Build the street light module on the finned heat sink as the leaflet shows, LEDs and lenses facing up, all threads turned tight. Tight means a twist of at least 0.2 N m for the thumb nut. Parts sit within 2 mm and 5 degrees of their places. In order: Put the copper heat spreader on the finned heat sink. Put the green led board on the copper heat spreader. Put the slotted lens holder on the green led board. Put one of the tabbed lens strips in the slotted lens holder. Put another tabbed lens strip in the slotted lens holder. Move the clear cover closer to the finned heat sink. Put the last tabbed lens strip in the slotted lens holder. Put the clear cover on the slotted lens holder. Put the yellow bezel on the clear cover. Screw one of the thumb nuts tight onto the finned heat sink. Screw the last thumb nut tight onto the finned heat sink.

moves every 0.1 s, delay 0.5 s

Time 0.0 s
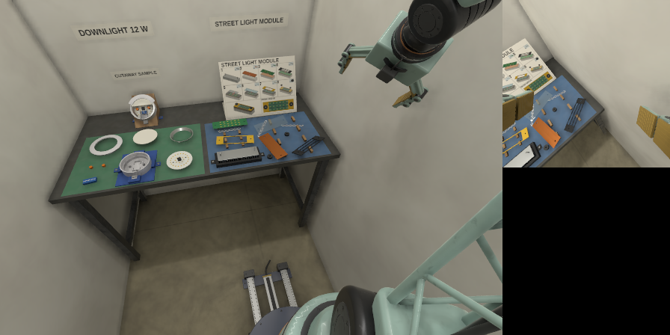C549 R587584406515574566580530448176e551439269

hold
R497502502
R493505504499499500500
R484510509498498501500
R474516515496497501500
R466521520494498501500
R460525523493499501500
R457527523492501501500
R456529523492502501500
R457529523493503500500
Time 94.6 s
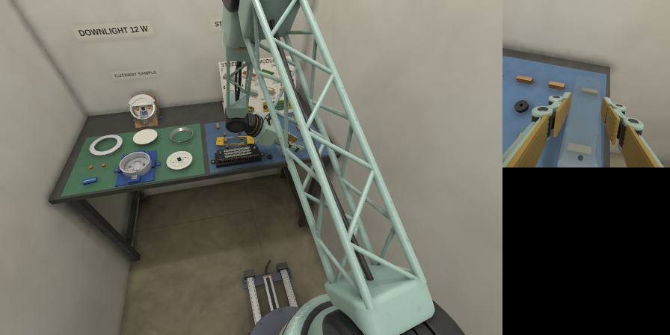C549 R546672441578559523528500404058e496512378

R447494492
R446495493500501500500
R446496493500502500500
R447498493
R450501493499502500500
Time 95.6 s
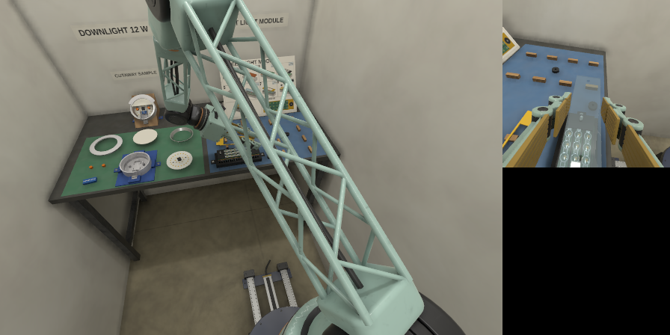C549 R493662433580558518522500402058e463517363

R500506500500500501500
hold
hold
hold
hold
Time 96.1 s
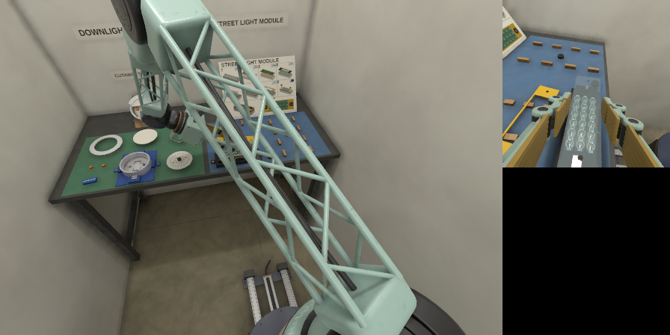C549 R478666431580558517521500402058e455523362

hold
R500501501
R500502500500500499500
R500503500
R500503500
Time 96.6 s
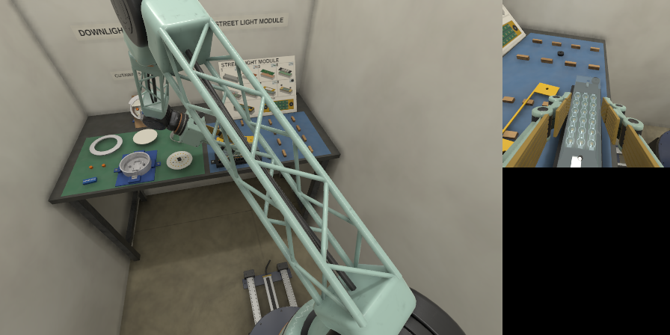C549 R478667431580558517521500402058e455523362

R500504500
R500505500
R500506500
R500506500
R500505500
R500503500
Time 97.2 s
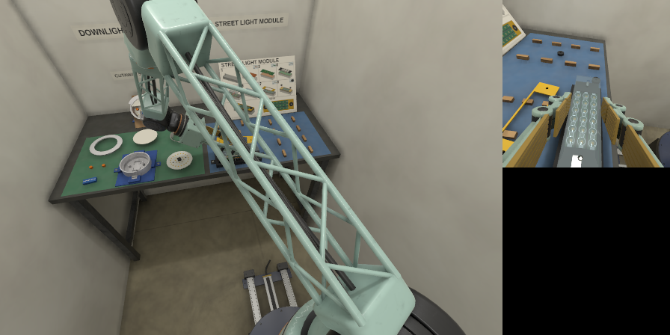C549 R478668431580558517521500402058e455525362

hold
hold
R500500500
hold
R500501500
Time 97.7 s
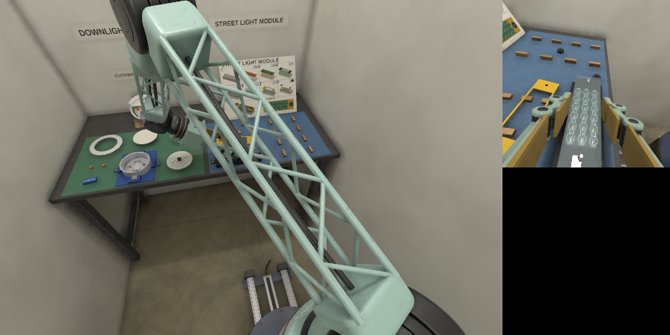C549 R478671431580557517521500402058e454527363

R500503500
R500503500
R500500500
hold
hold
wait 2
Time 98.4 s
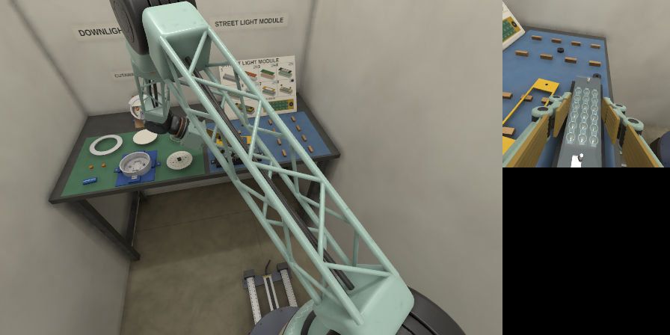C549 R478672431580557517521500402058e454527363

hold
R500500500500500500516
hold
hold
hold
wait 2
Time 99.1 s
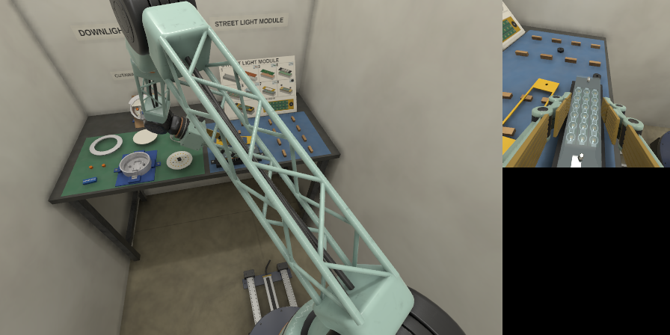C549 R478672431580558517521500402058e454527363

R500494500
R500489500501501501500
R500488501503507505503
R501491503506514510503
R503494505508521516503
R504495506509525520500
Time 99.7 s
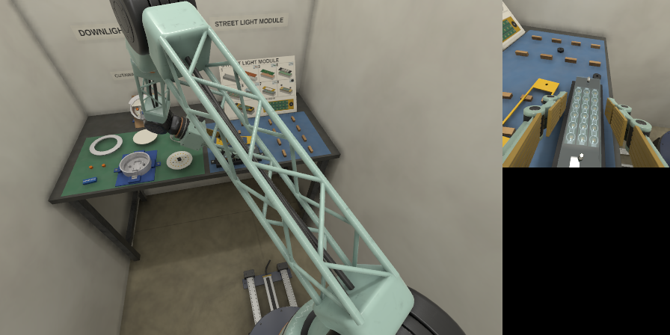C549 R478671431580558517521500402074e454526363

R504496509509527522500
R504497509509527522500
R504498509509527522500
R504498510509528522500
R504499510509528521500
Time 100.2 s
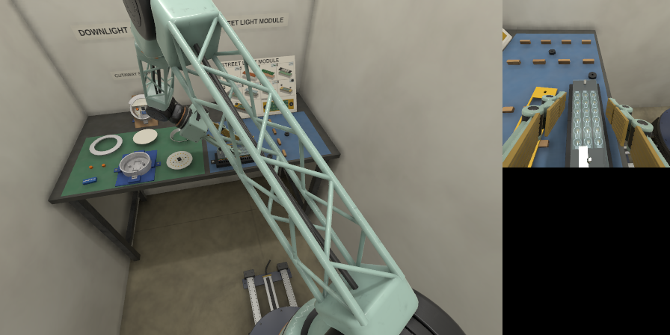C549 R479666432572569506497511401077e465517365

R504499510509529521500
R504499510508530520500
R505499511507530518500
R504500512506531516500
R505500512504532515500
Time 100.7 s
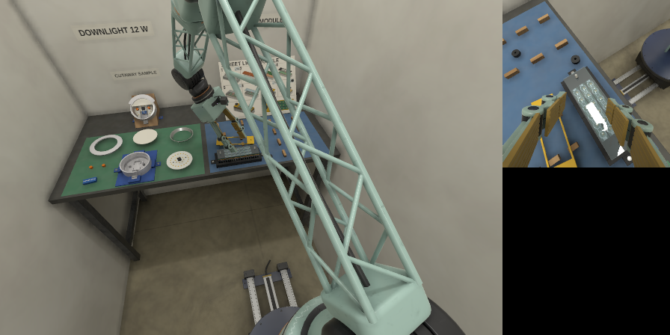C549 R481665437541591492445517418077e487505369

R506500512501533515500
R505501512499533514500
R504501512496533513500
R504502511493532513500
R505502511490531513500
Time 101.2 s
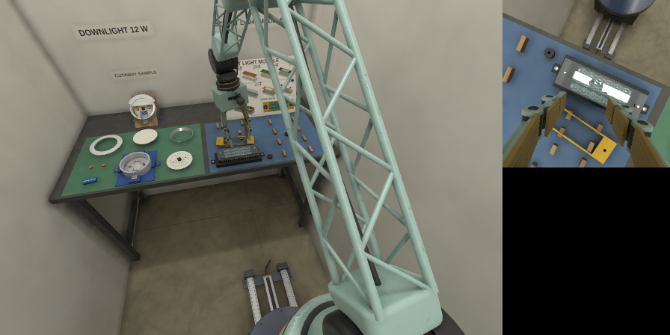C549 R483665442507599492407503463077e506498370

R505502512488530513500
R504502512486530514500
R503503511485528516500
R503503510484527517500
R503504511483527517500
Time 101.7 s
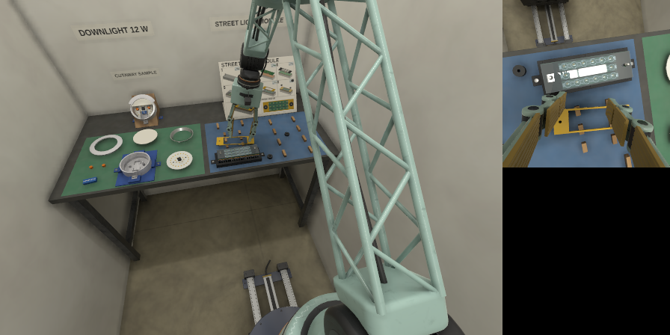C549 R485665448479597490404482522077e521500376

R503504511482526517500
R503504510482526518500
R502505510482526518500
R501505509483525517500
R500506508486522513500
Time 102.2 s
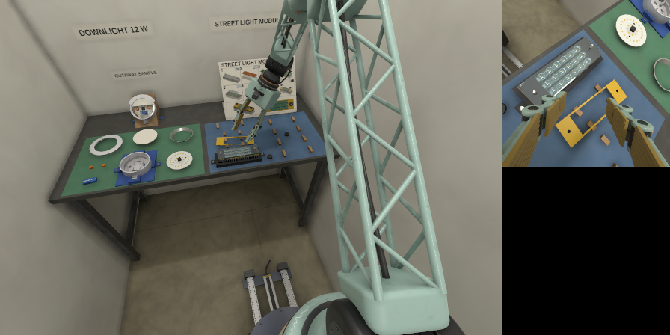C549 R487666454450585484435475572077e537512387

R499506505489518510500
R497507502493511506500
R496508501
R496504500
hold
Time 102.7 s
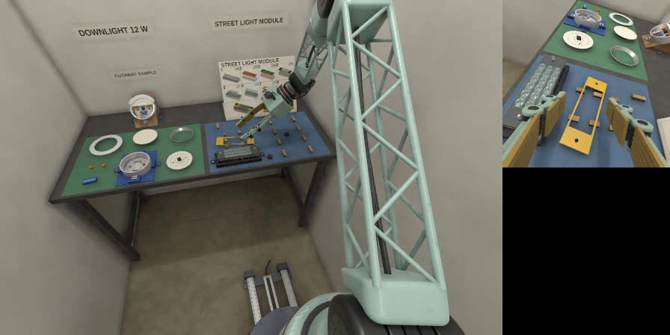C549 R487669460422562490481492598077e551525394

R500500500
hold
hold
R497504500
R493509500
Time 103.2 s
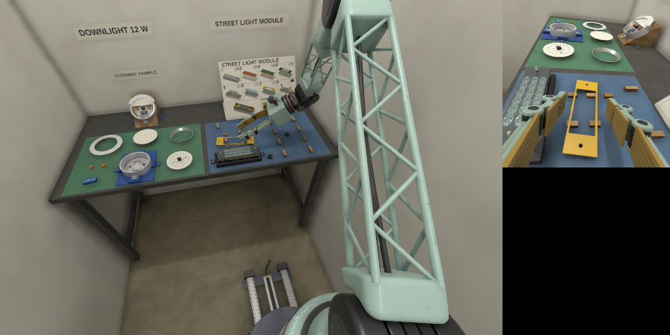C549 R486671461417556496494499600077e552528396

R488513499
R486514499
R487514499
R491512499500500500500
R496508500
R499505500
hold
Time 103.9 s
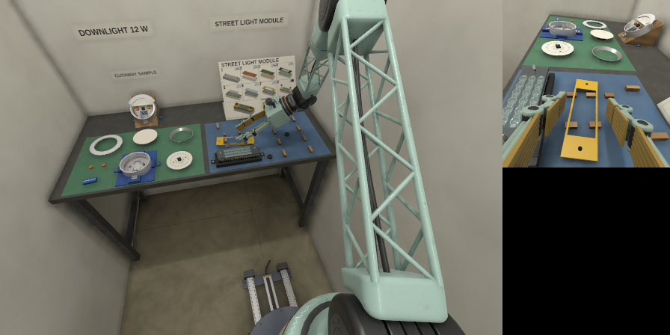C549 R482675461417556495494499600077e550531398

R500501500
hold
R500500500500500500473
hold
R500500500
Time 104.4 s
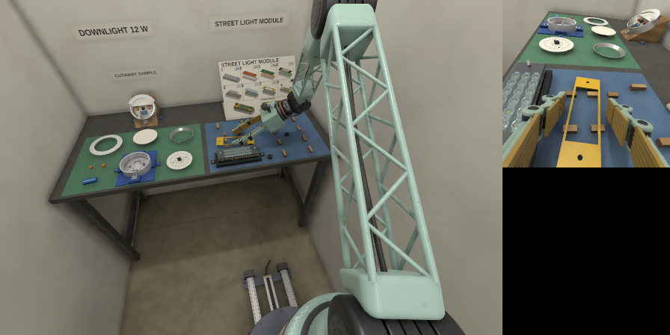C549 R479680460417556495494500600077e548534399

hold
hold
hold
hold
hold
R500495500500500500490
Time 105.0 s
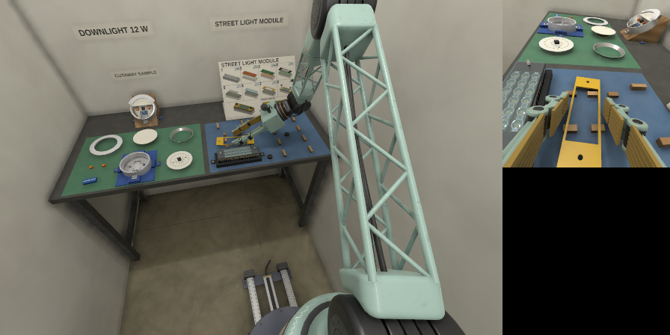C549 R479680461417556495494499600058e548534399

R500489500
R500481499
R501477496500499500500
R502474486499497500500
R504474474499495500500
R506477463499494500500
R507481457499493500500
